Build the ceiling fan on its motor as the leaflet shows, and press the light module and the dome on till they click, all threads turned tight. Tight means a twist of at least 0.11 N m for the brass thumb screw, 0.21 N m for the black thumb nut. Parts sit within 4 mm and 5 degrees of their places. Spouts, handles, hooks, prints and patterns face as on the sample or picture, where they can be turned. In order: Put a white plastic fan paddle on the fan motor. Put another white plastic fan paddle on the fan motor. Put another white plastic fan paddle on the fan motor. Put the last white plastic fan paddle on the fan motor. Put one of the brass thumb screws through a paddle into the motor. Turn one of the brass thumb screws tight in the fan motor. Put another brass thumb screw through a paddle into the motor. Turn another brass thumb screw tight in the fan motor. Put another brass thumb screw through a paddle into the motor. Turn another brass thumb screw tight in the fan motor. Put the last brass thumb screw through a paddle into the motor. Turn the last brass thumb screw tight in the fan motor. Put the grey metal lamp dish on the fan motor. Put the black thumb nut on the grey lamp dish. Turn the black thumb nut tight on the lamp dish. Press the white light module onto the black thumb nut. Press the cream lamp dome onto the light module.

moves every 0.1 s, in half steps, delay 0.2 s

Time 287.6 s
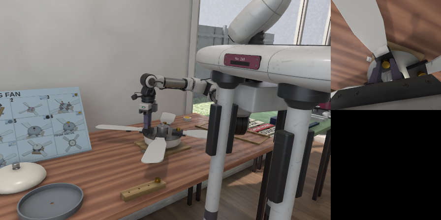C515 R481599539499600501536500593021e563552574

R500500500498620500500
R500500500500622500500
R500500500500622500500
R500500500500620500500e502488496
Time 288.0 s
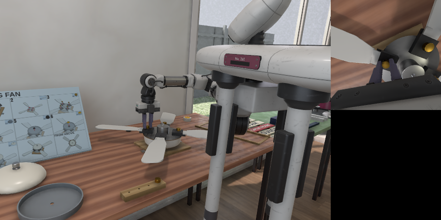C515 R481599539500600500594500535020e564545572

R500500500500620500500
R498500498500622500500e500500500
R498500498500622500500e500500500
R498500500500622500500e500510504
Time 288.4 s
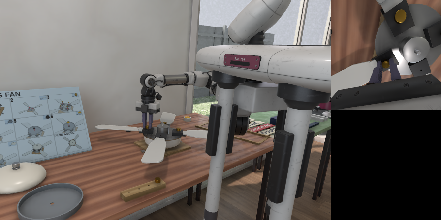C515 R481599539500600500586500449020e565540571

R500500500500622500500e500500500
R498500500500620500500e502498500
R498500500500620500500e500500500
R498500500500622500500e502494498
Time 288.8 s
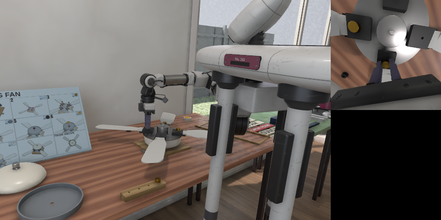C515 R481599539500600500515500401020e565541571

R498500500500622500500e500504502
R498500500500622500500e500500500
R498500500500622500500e500506502
R498500500500622500500e502494498
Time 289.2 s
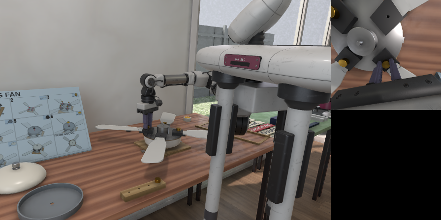C515 R481599539500600500432500426020e565541571

R498500500500620500500e500504502
R498502500500620500500e500498500
R498502500500614500510
R498502500500574500508
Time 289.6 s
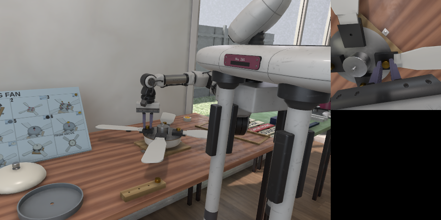C515 R481599539500600500400500506020e565541571

R498500500500522500500
R500500500500460500500
R500500500500410500500e495536512
R500500500500388500500
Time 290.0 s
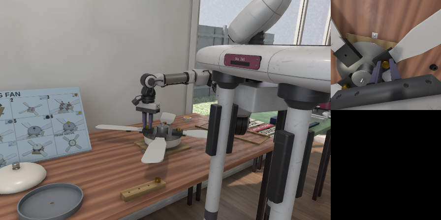C515 R481599539499600500407500537028e566538570

R500500500500386500500
R500500500500386500500
R500500500500386502500
R500500500500386502500e492538508
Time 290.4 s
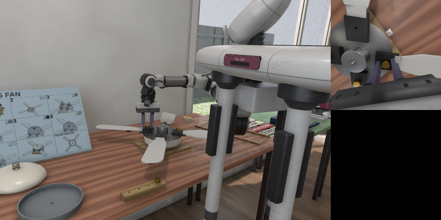C515 R481599538500600499406500466028e565545572

R500500500500384500500
R500500500500384500500
R500500500500394500500e494516502
R500500500500432500500
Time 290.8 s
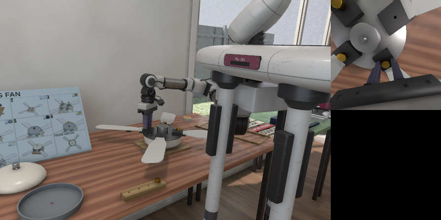C515 R481599539500600499463499407028e563553574

R500500500500474500500
hold
hold
R500500500500502500472
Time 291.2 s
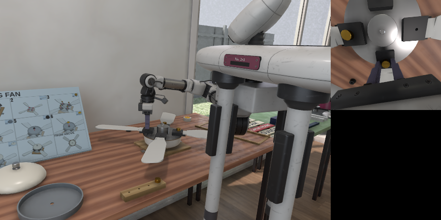C515 R481599539500600499503499400028e562555574

R500500500500510500500
R500500500500546500500
R500500500500584500500
R500500500500600500500
R500500500500596500500
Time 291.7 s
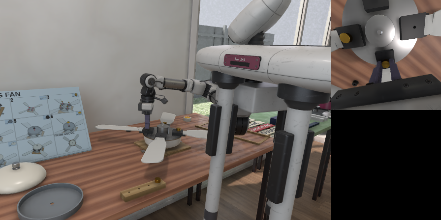C515 R481599539500600499489499401020e563554574

R500500500500582500500
R500500500500564500500
R500500498500538500500
hold
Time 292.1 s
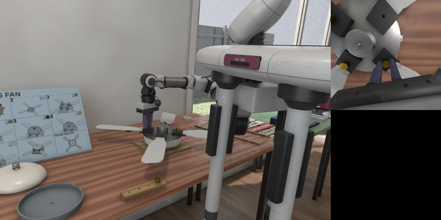C515 R481599539499600500429499429021e565547573

R500500498500504500500
hold
hold
R500500500500522500500
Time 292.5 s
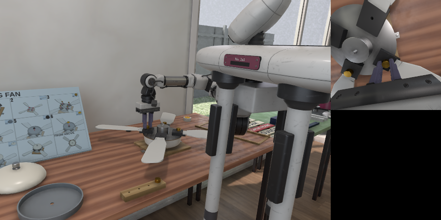C515 R481599539499600500419499442020e565545572

R500500500500544500500
R498500500500548500500
R498500500498542500500
R498500500498526500500
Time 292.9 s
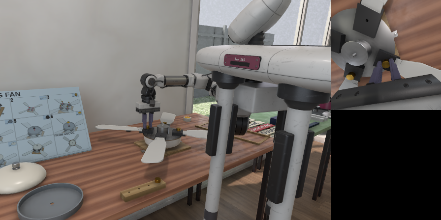C515 R481599539499600500411499455020e565544572

R500500498500510500500
hold
hold
R500500498500508500500
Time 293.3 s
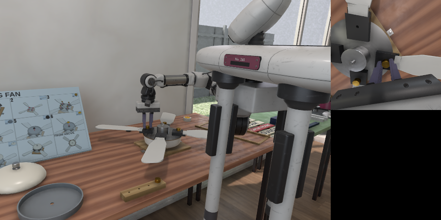C515 R481599539500600500404500473020e565542571

R500500498500514500500
R498500498500516500500
R498500498498512500500
R498500500498508500500
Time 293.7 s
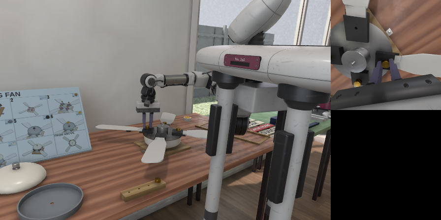C515 R481599539500600500402500478020e565541571

hold
hold
R498500500500500502510
hold
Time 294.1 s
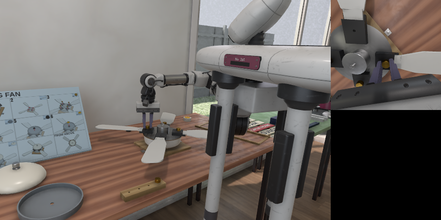C515 R481599539500600499401500484020e565541571

hold
hold
R500500500
hold
R500496500
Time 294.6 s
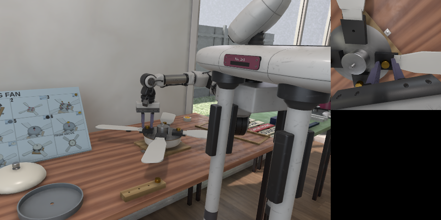C515 R481599539499600499401499484030e566541571

R500474498
R502452492502492500500e498488496
R506448464502468500500e490490496
R511460433500444500500
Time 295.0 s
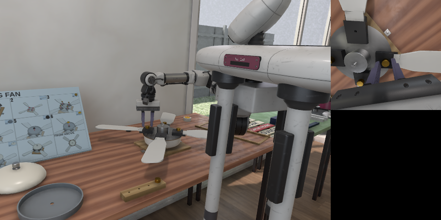C515 R481595538499600500401499484030e566540571

R514476417500430498500
R516490413500426498500
R514498411500424500500
R514500411500426500500
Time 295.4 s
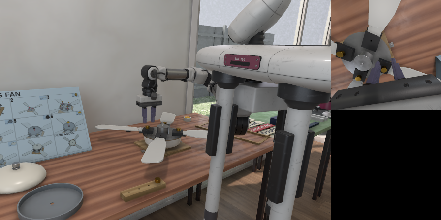C515 R484588524500600500417500445030e562538570

R514500413500426500500
R514500413498426500500e438520491
R514500413498426500500e431520487
R514500413500426500500e427514481
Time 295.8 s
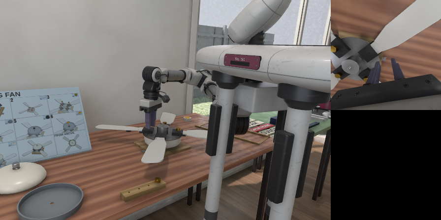C515 R487588505499600500458500409030e552540569

R514500411500426500500e423510473
R514500413500426498500
R514500413500426498500
R514500413500426500500
